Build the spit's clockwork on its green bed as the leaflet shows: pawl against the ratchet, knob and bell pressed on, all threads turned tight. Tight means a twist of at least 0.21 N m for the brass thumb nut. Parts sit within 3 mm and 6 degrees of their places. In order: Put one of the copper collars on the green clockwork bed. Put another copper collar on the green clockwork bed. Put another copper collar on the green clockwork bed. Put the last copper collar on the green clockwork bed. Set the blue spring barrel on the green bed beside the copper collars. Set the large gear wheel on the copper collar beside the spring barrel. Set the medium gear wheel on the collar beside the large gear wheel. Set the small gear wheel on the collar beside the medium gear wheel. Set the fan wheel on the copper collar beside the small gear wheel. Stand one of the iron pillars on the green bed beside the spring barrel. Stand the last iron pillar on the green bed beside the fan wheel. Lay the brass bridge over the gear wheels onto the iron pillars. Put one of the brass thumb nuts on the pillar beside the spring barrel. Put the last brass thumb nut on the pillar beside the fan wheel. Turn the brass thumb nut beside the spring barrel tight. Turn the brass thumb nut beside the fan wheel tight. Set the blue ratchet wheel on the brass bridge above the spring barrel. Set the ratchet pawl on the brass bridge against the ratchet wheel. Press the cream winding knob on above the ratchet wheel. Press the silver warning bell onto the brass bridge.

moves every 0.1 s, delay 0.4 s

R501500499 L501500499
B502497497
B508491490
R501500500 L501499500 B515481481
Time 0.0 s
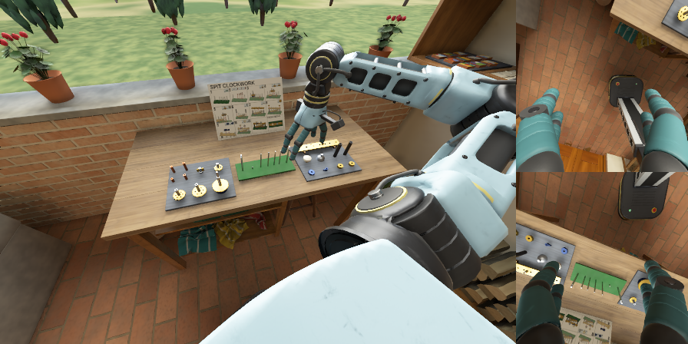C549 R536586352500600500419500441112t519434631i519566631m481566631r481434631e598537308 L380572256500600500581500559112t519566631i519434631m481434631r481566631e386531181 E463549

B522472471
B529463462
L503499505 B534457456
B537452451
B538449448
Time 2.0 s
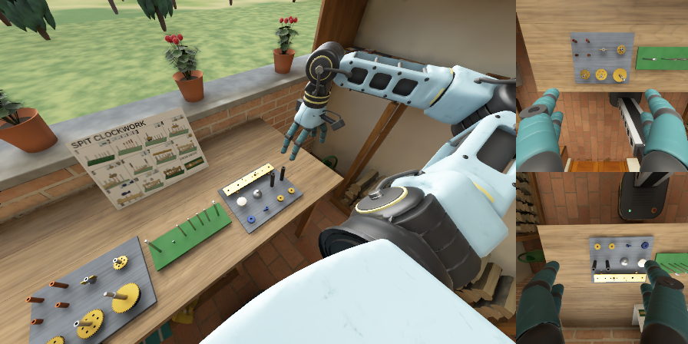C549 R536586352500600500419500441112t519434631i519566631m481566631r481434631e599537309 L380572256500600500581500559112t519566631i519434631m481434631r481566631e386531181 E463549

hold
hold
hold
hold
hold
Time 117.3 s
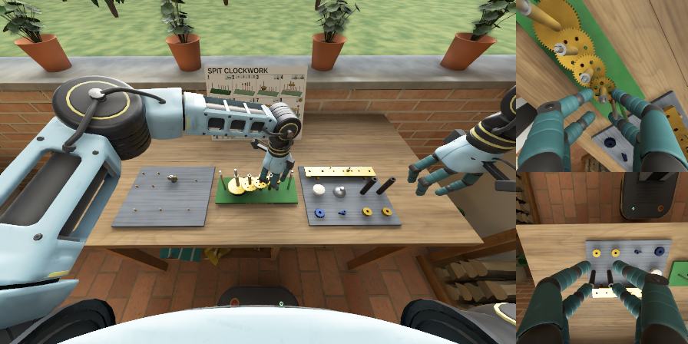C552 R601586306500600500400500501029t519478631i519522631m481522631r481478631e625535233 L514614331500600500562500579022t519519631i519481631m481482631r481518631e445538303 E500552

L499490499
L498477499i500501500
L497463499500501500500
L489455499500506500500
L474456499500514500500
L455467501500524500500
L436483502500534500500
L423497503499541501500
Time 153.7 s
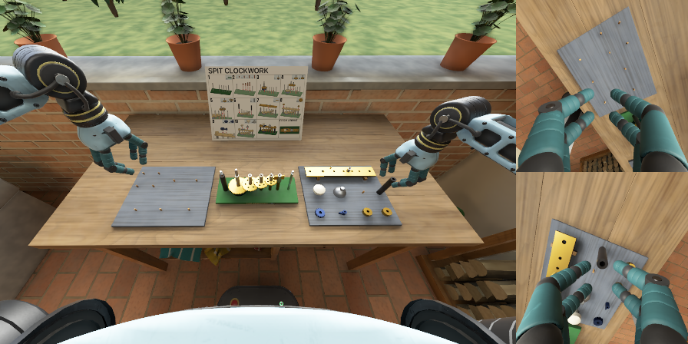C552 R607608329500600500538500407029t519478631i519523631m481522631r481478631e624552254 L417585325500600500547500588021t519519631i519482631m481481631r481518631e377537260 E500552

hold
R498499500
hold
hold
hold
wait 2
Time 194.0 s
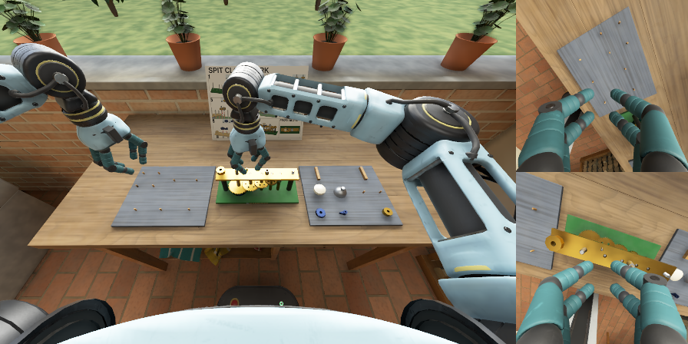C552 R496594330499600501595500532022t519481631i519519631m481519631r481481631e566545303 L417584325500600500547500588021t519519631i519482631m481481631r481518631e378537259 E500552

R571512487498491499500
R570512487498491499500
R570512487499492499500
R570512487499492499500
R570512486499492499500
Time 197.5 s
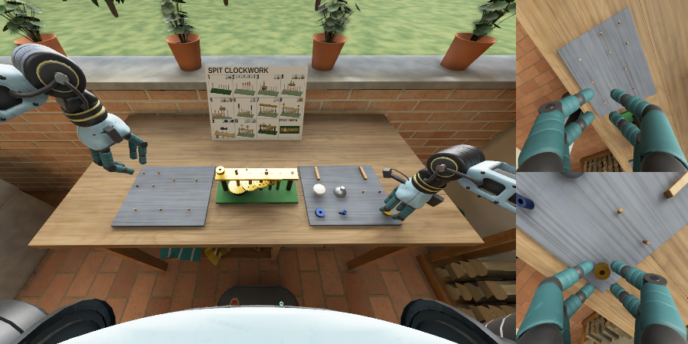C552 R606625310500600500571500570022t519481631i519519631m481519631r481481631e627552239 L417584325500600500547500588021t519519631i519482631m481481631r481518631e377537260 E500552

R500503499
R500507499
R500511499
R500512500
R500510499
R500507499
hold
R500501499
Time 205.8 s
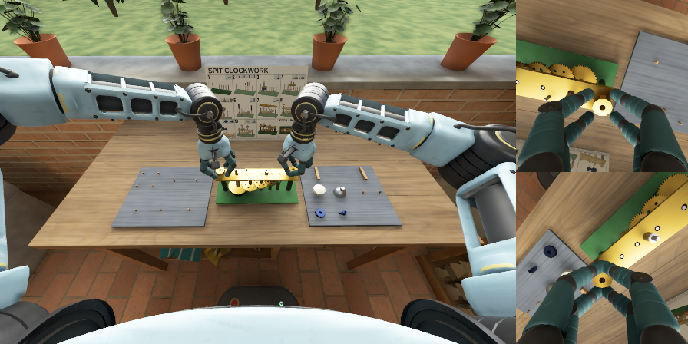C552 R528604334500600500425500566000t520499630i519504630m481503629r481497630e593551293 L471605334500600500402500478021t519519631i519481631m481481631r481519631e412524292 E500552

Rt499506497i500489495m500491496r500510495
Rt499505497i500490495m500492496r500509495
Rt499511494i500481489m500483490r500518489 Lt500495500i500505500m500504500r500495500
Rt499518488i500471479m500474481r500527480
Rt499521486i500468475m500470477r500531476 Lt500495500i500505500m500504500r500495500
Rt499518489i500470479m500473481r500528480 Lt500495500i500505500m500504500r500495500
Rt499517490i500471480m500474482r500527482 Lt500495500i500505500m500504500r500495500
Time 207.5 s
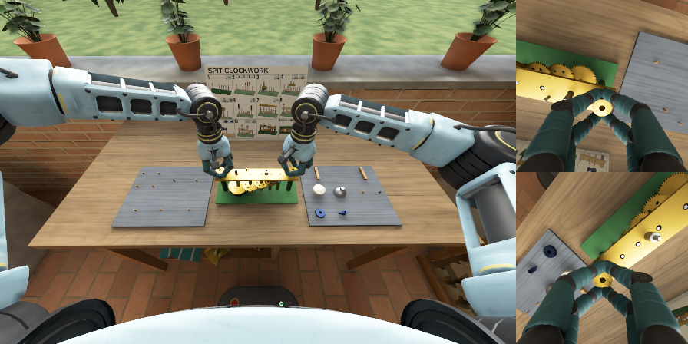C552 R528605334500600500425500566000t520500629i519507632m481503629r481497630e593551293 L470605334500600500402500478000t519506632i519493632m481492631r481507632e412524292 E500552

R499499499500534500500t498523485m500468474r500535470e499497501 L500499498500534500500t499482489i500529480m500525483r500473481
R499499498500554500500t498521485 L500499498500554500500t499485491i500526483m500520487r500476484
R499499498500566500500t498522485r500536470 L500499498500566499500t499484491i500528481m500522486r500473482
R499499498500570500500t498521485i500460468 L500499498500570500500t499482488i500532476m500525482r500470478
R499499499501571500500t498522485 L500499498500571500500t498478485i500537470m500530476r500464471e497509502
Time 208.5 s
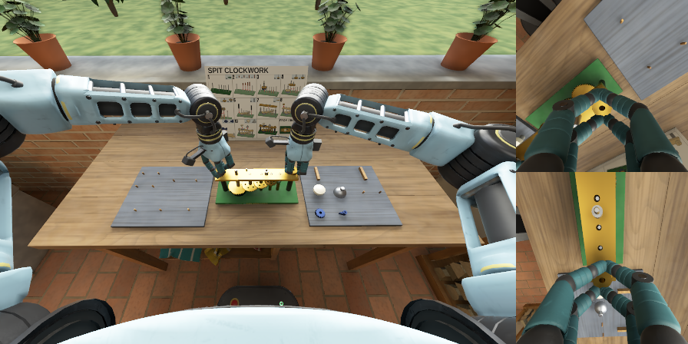C552 R528605334500600500516500599000t520500628i519508632m481501628r481494631e593551293 L471605334500600500429500571000t520500628i519494632m481498629r481505631e410528293 E500552

R499499499500571500500e499497501 L500500499500572500500
R499499499500571500500 L500499499500572499500m500529477
R500499499500571500500 L499499499500571499500
R500499499500572500500r500539468 L499499499500571499500
R500499499500572500500 L500499499501571500500
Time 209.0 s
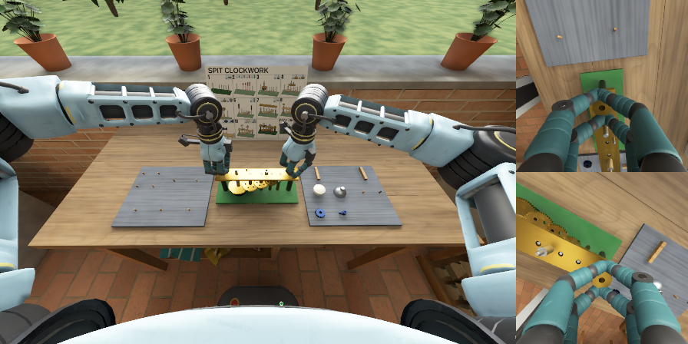C552 R528605334500600500593500537000t520500628i519508632m481500628r481494632e593552293 L471605334500600500523500597000t520499628i519492633m481500627r481505632e409531294 E500552

R500499499501572500500 L500500499501571500500e499505501
R500499499500572500500 L500500499500571500500r500460467
R500499499500572500500 L500500499500571500500
R500499499500572500500 L500499499500572500500
R500499499500571500500 L500499499500572500500
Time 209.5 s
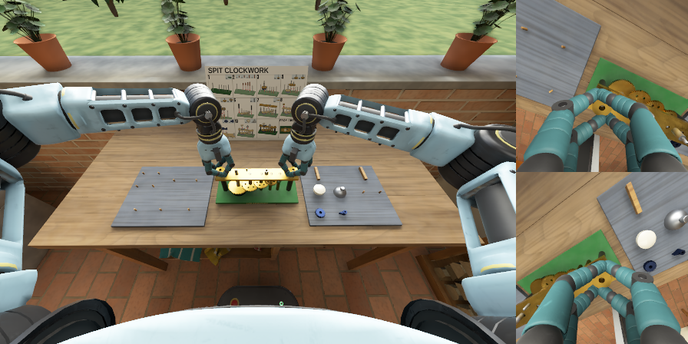C552 R528605334500600500586500449000t520500628i519508632m481500628r481492632e593551294 L471605334500600500591500541000t520499628i519492633m481500627r481507632e407535294 E500552

R500499499500571500500 L500499499500572500500e500504501
R500499499500571500500 L501500499500571500500
R500499499500572500500e499497501 L501499499500571500500
R500499499500572500500 L501499499500571500500
R501498499500572500500m500471476 L501499499500571500500e500505501
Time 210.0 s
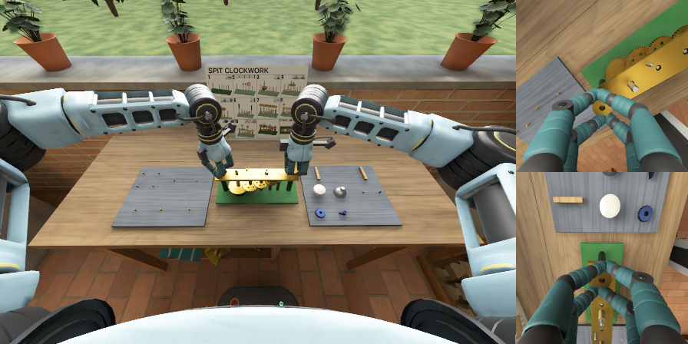C552 R528605334500600500491500400000t520500628i519508632m481500628r481492632e593552293 L471605334500600500576500435000t520499628i519492633m481500627r481507633e407537294 E500552

R501498498500572500500 L501499499500572500500
R501499498500572500500 L500500498500572500500
R500499498501559500500 L500500498500559500500
R500499498500537500500 L500499498500537500500
R500498498500517500500
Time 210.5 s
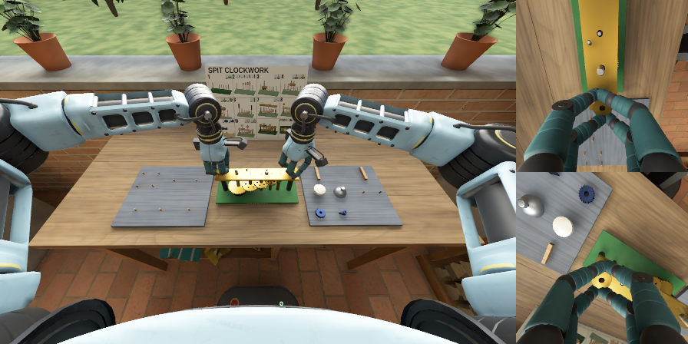C552 R528605334500600500410500456000t520500628i519508632m481500628r481492632e593551293 L471605334500600500485500401000t520499628i519492633m481500627r481507633e406539294 E500552

Lt499481488i500540469m500526480r500462470
Lt499486492i500533477m500519487r500468478
hold
Ri500461469m500471477r500539469 Li500533478r500469479
Rt499514491i500469478m500480486r500530478 Lt499493496i500525485m500512493r500477485
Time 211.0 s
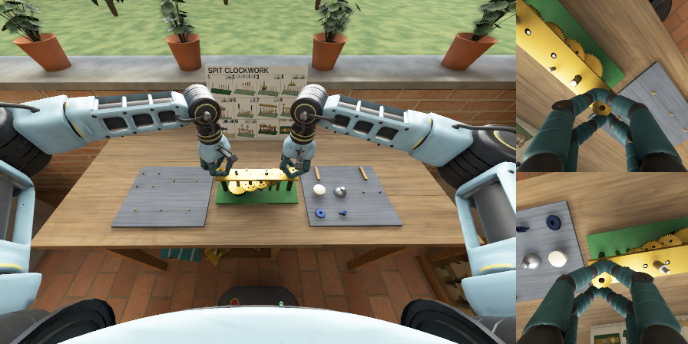C552 R528605334500600500402500517000t520500628i519508632m481500627r481492632e593551293 L471605334500600500430501429000t520499628i519492633m481500627r481507633e405540294 E500552

Rt499497499i500489492m500499498r500510492 Lt499506501i500507494m500497500r500494494
Rt499485502i500505498m500514503r500494498 Lt499516503i500494498m500485504r500506498
Rt499483504i500509500m500516504r500491500 Lt499516503i500491499m500484504r500509499
Rt499484503i500512501m500516504r500489501 Lt499515503i500489500m500484504r500511501
Rt499492502i500508501m500513503r500492501 Lt499507501i500494500m500488502r500507501
Rt500498500i500503500m500507501r500497500 Lt500502500i500498500m500494501r500502500
R500501500500497500500t500501500m500501500 L500500500500497500500t500499500m500499500
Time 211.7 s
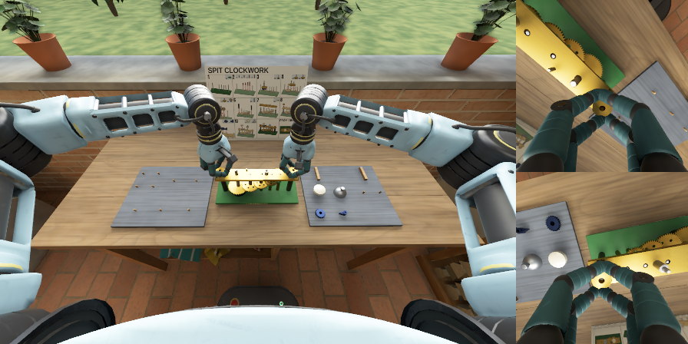C552 R528605334500600500402500518000t520499627i519506630m481501627r481494631e593551293 L471605334500600500429500430000t520501628i519493631m481499627r481507631e405541294 E500552

R500500499500478500500t500502500i500499500m500498500 L500500500500478500500m500502500e503496501
R500500499500455500500 L500499499500456500500m500503500
R500499499500438500500m500498500 L500499499500439500500
R500499499500431500500 L501499499500431500500
R500499499500429500500 L500500499500429500500e503496501
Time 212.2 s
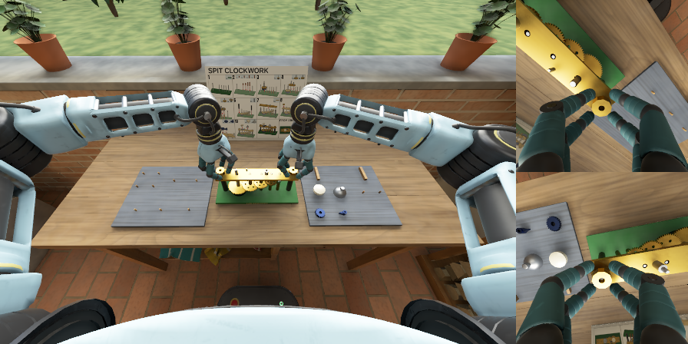C552 R528605334500600500402500518018t519482631i519517631m481519631r481483631e593551294 L471605334500600500430500429017t519517631i519483631m481481631r481516631e405541294 E500552

R500499499500429500500 L500500499500428500500
R500499499500429500500 L500499498500428500500
R500499499500429500500 L500499498500428500500
R500500499500428500500 L500499499500429500500e503493500
R500500499500428500500 L500499499500429500500
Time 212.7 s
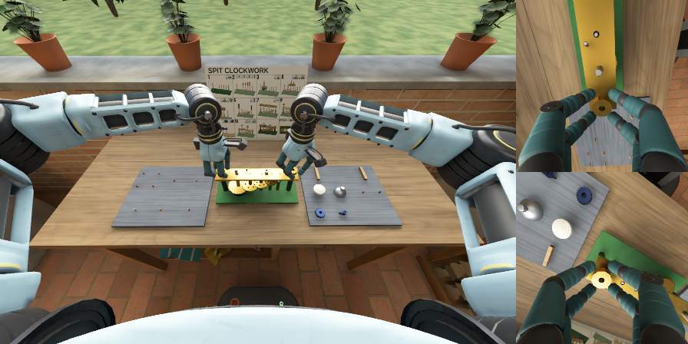C552 R528605334500600500418500442016t519484631i519516631m481516631r481484631e593551294 L471605334500600500501500400016t519516631i519484631m481484631r481516631e406539294 E500552

R500499499500428500500 L500499499500429500500
R500499498500428500500e500498500 L500499499500428500500
R500499498500428500500 L500499499500428500500
R500499499500428500500 L500499499500428500500
R501499499500429500500 L500499499500428501500
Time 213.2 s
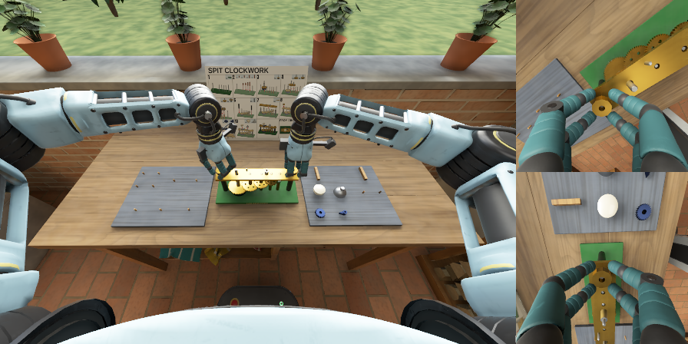C552 R528605334500600500497500400016t519484631i519516631m481516631r481484631e593552294 L471605334500600500580500440016t519516631i519484631m481484631r481516631e407536294 E500552

R501499499500429500500 L500499499500428501500e504492500
R500500499500429500500 L500499499500429501500
R500500499500428500500 L500499498500429500500
R500499499500428500500 L500499499500429500500
R500499499500428500500 L500500499500428500500e505492500
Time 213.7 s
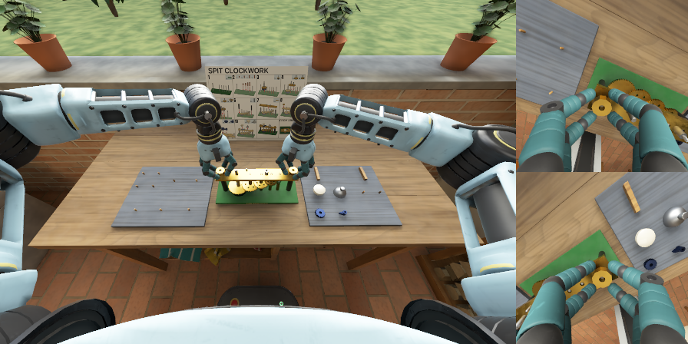C552 R528605334500600500589500455016t519484631i519516631m481516631r481484631e593551294 L471605334500600500588500547016t519516631i519484631m481484631r481516631e407535294 E500552

R500499499500428500500 L500500499500428500500
R500499499500428500500 L500499499500428500500
R500499499500428500500e500496501 L500499499500428500500
R500499499499429500500t500506500i500495500m500494500r500504500 L500499499500428500500t500495500i500505500m500505500r500496500
R500499499499429500500 L500499499500428500500
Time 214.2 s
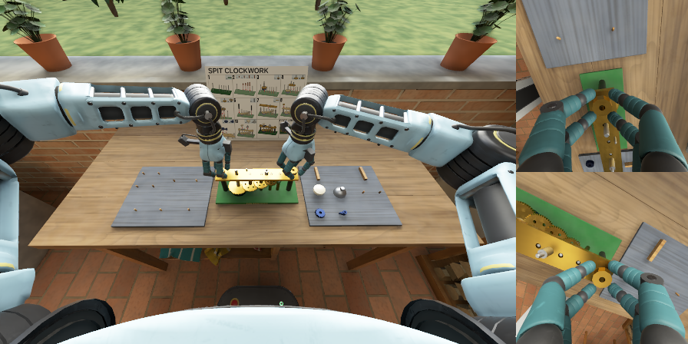C552 R528605334500600500585499553016t519484631i519516631m481516631r481484631e593552294 L471605334500600500505500600016t519516631i519484631m481484631r481516631e408531293 E500552

R500499499500428500500t500506500r500504500 L500499499500428500500t500495500i500505500m500505500e507489499
R500500499500428500500t500506499i500495500m500494499r500504500 L500499499500428500500t500495500i500505500m500505500r500496500
R500500499500435500500t500506500i500495500m500494500r500504500 L500499499500436500500t500495500i500505500m500505500r500496500
R500500499500472500500t500505500r500504500 L500499499500473500500t500497500i500505500m500505500r500496500
R500499499500515500500i500495500m500496500r500504500 L500500499500516500500t500501500i500505500m500500499r500496501
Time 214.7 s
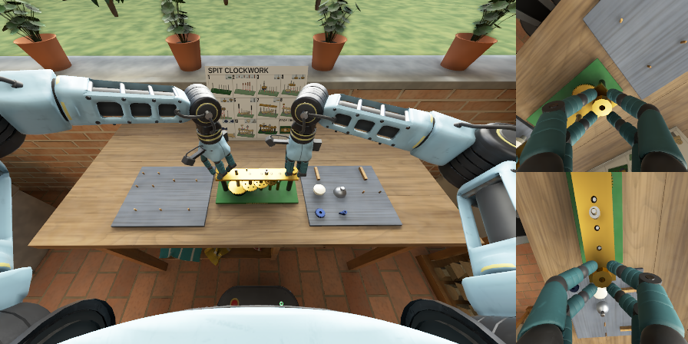C552 R528605334500600500499500600009t519488631i519513631m481513631r481486631e593551294 L471605334500600500417500556010t519513631i519487631m481487631r481514631e410528293 E500552

R500500499500547500500r500504501 L500500499500548500500i500504500r500496501
R500500499500562500500i500499499r500504500 L500500499500562500500m500498500r500495500
R500500499500566500500t500507497i500492496m500491496r500506497 L500500499500566500500t500489495i500515492m500516493r500486492
R500500499500567500500t500517491i500477487m500476486r500521488 L499500499500567500500t500479489i500528481m500530482r500473481e497508502
R500500499500567500500t500525484i500464475m500464473r500533476 L500500499500568500500t500473483i500537470m500538471r500464470
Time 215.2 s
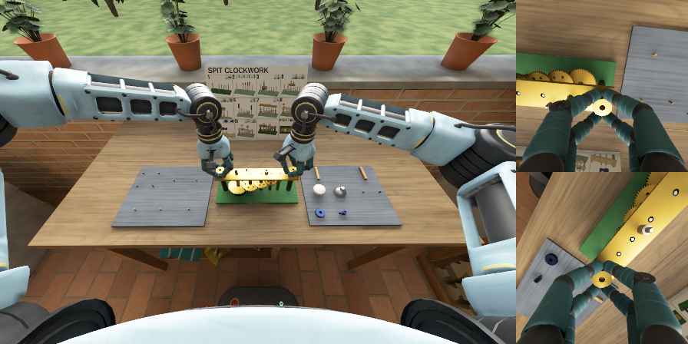C552 R528605334500600500440500580000t519494632i519508631m481507632r481491631e593551294 L471605334500600500400500497000t519508631i519493631m481492631r481509631e411525292 E500552

R500499499500567500500t500527481i500462470m500462469r500535472 L500499499500568500500i500534472m500532474r500468473
R500498498501567500500t499524483i500465472m500465471r500532474e499497501 L500498499500568500500t499480487
R500499498501567500500 L500499499501568500500i500535471r500466473
R500499498501567500500i500465471 L500499499501568500500m500531475
R500499499500567500500m500464470 L500499499500568500500e498506501
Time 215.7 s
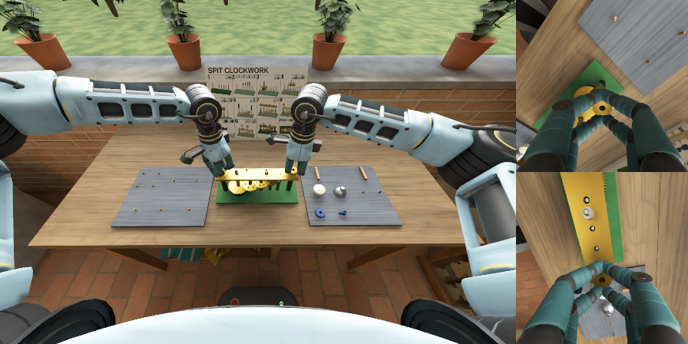C552 R528605334500600500527500596000t520498630i519504630m481503630r481497629e593552294 L471605334500600500437500578000t519502628i519496630m481499628r481504629e409529293 E500552

R500499499500567500500 L500499499500568500500
R500499499500567500500 L500499499500568500500
R500499499500567500500m500463469 L500499499500568500500
R500499499500567500500r500530476 L500499499500568500500
R500499499500567500500 L500499499500568500500i500538469m500529476e498505500
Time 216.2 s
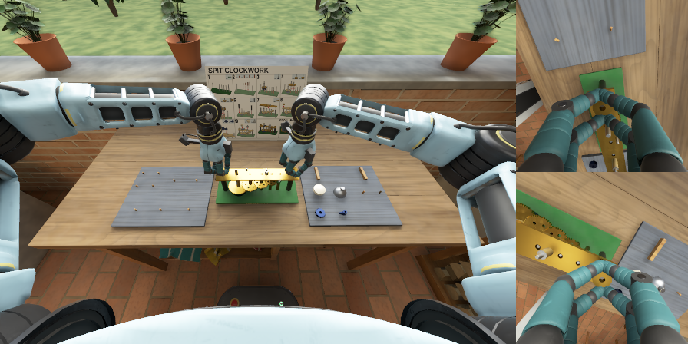C552 R528605334500600500594500533000t520498630i519505631m481504631r481498628e593551293 L471605334500600500529500596000t520501627i519495631m481500628r481506630e408532294 E500552

R500499499501567500500 L500499499500568499500r500464471
R501499498501567500500i500463470e499497501 L500499499500568499500
R501499498500567500500 L501499499500568500500
R501499498500567500500 L501499499500568500500
R500499498500567500500m500461467 L501499499500568500500m500528477e500504501
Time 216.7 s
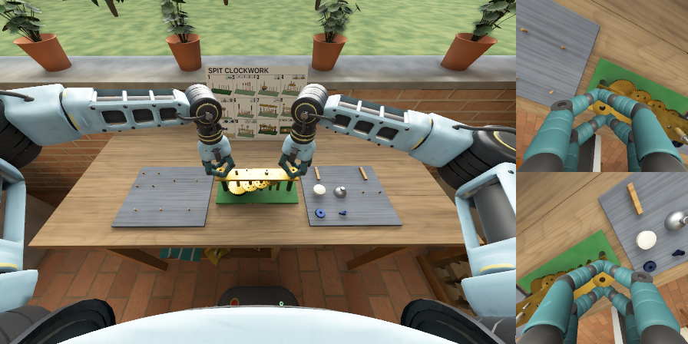C552 R528605334500600500581500442000t520499629i519505631m481505632r481498628e593552293 L471605334500600500595501530000t520500627i519493632m481501627r481507631e407535294 E500552

R500499498500567500500m500462468 L501499499500567500500
R500499498500567500500 L501499498500567500500
R500499498500567500500 L501499498500568500500
R500499498500567500500 L501499498500568500500
R500499498500567501500 L501499498500568500500e501503501
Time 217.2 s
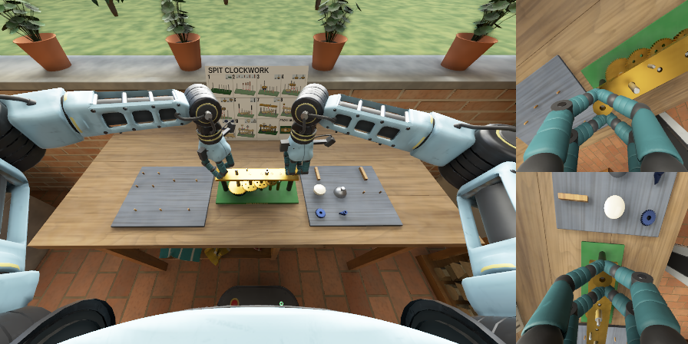C552 R528605334500600500499500400000t521498629i519506631m481505632r481500627e593551293 L471605334500600500578500438000t520500627i519493632m481501627r481509632e407537294 E500552

R500499498501567501500 L501499498500568500500
R500499498501567500500 L500499498500568500500
R499499498500563500500m500460466e499497501 L500499498500564500500
R499499498500546500500 L500499498500546500500
L500499498500526500500
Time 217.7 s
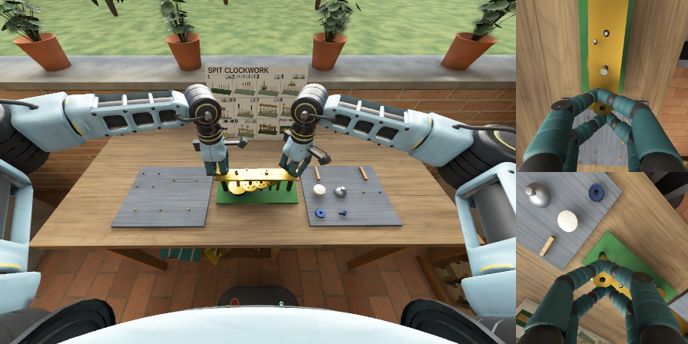C552 R528605334500600500417500443000t521498629i519506631m481507633r481500627e593551293 L471605334500600500493500400000t520500627i519493632m481501627r481509632e406539294 E500552

hold
hold
hold
hold
Rt498521486i500465473m500463471r500525481 Lt499485491i500536473m500525481r500465474
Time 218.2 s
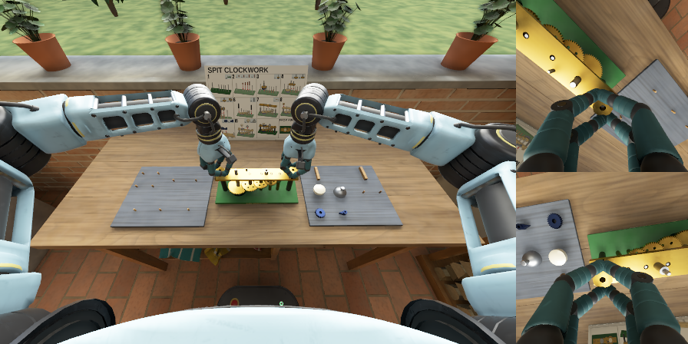C552 R528605334500600500401500514000t521498629i519506631m481507633r481500627e593551293 L470605334500600500427501432000t520500627i519493632m481501627r481509632e405540294 E500552

Rt499508494i500480487m500479485r500511492 Lt499497498i500520487m500510493r500479487
Rt499492500i500501498m500500496r500492502 Lt499511503i500500497m500490502r500499497
Rt499487502i500510500m500509499r500485504 Lt499516504i500492499m500482504r500508500
Rm500510500r500484504 Lr500508500
Rt499493501i500510501m500511501r500485503 Lt499511503i500489501m500484504r500510501
Rt499497500i500505500m500505500r500490502 Lt500504502i500495501m500489503r500504501
Ri500501500m500501500r500498501 Lt500501500i500498500m500497501
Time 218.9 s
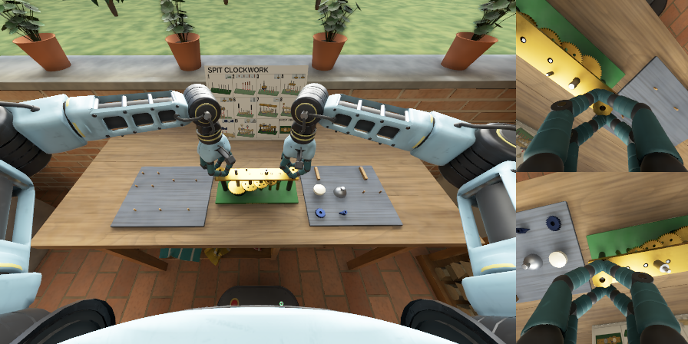C552 R528605334500600500402500519000t520496629i519506631m481508632r481499627e593551293 L471605334500600500424500436000t519500627i519494631m481501626r481508631e405540294 E500552

R500500500500488500500 L500500500500487500500t500499500m500501500
R500499499500466500500r500503499 L500499499500466500500
R500499499500446500500 L500499498500446500500m500502500e503495501
R501499498500434500500 L500499498500434500500
R501500499500430500500r500501500 L500499499500430500500m500501500
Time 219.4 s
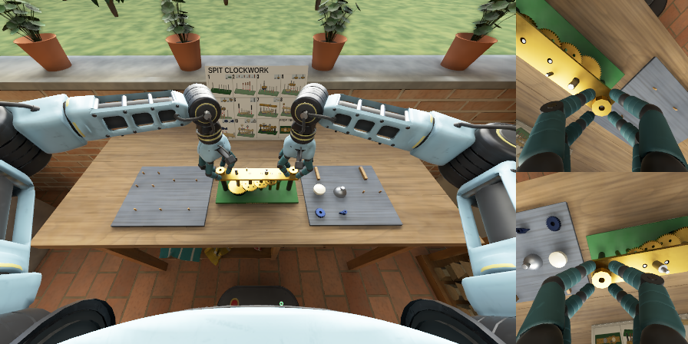C552 R528605334500600500402500518016t519484631i519517631m481517631r481481631e593551294 L471605334500600500424500436018t519517632i519483631m481481632r481517631e406540294 E500552

R500500499500429500500 L500499499500429500500
R500499499500428500500 L500500499500428500500e502494500
R500499499500428500500 L500500499500428500500
R500499499500428500500 L500499499500428500500
R500500499500429500500 L500499499500429500500
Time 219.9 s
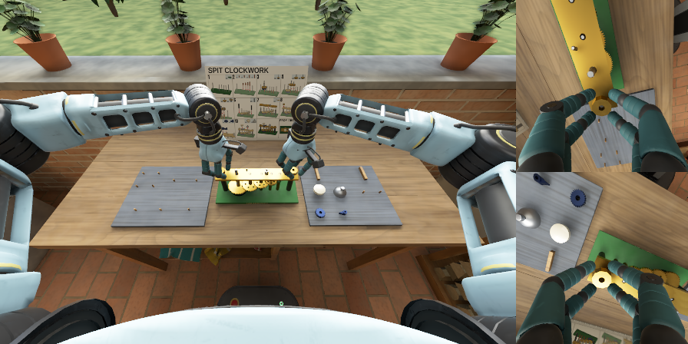C552 R528605334500600500413500451016t519484631i519516631m481516631r481484631e593551294 L471605334500600500483500401017t518516631i519484631m481483631r481516631e406539294 E500552

R500500499500429500500 L500499499500429500500
R500499499500428500500 L500499499500428500500e503493500
R500499499501428500500 L500499499500428500500
R500499498501428500500 L500499499500428500500
R500499498500428500500 L500500499500428500500
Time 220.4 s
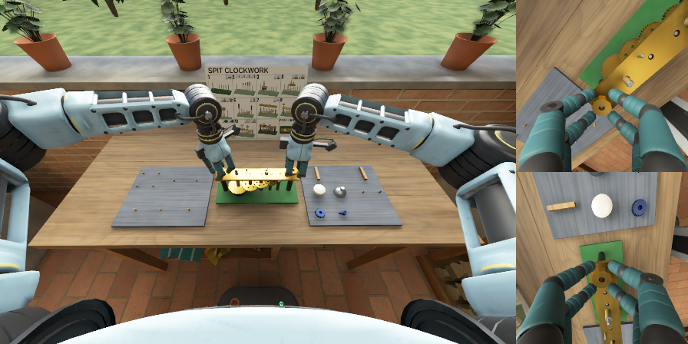C552 R528605334500600500497500400016t519484631i519516631m481516631r481484631e593551294 L471605334500600500576500435017t518516631i519484631m481484631r481516631e407537294 E500552

R500500499500428500500 L500500499500428501500
R500500499500429500500e499497501 L500499499500428501500
R500500499500429500500 L500499499500429501500e504492500
R500499499500428500500 L500499498500429500500
R500499499500428500500 L500499498500429500500
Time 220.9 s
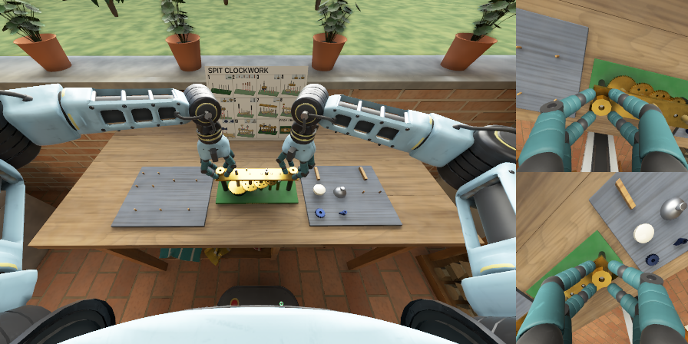C552 R528605334500600500578500437016t519484631i519516631m481516631r481484631e593552294 L471605334501600500598499521017t518516631i519484631m481484631r481516631e407535294 E500552

R500499499500428500500 L500499499500428500500
R500499499500429500500 L500500499500428500500e505492500
R500499499500428500500 L500500499500428500500
R500499499500428500500 L500500499500428500500
R500500499500428500500t500504500i500495500m500495500r500505500 L500499499500428500500t500494500i500505500m500506500r500494500
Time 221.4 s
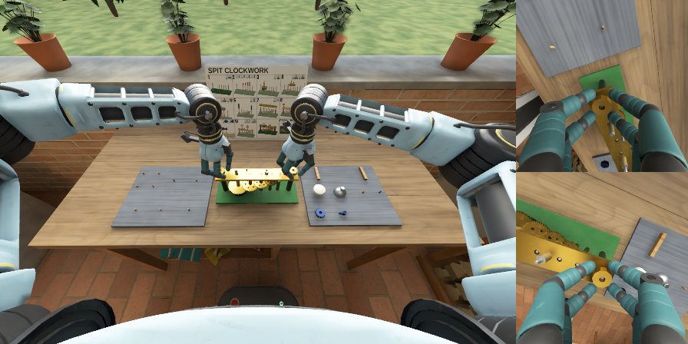C552 R528605334500600500590500544016t519484631i519516631m481516631r481484631e593551294 L471605334500600500523500597017t518516631i519484631m481484631r481516631e408532293 E500552

R500500499500429500500 L500499499500428500500
R500500499500429500500t500504500i500495500m500495500 L500499499500429500500t500494500r500494500e508489500
R500499499500428500500t500505500i500495500m500495500r500505500 L500499499500429500500t500494500i500505500m500506500r500494500
R500499499500452500500i500495500m500495500r500505500 L500499499500453500500t500494500i500505500m500506500r500494500
R500499499500496500500t500505500i500495500m500495500r500499500 L500499499500496500500t500499499r500494499
